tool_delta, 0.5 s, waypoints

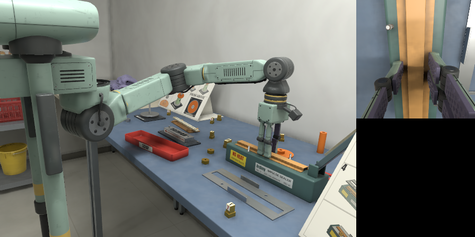R 290 308 785, 0 100 0, -83 0 -55, 34. Base. Camera 1246, 1 27 96, 100 -2 0

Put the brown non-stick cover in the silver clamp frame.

R500500500500500500485 B500500500
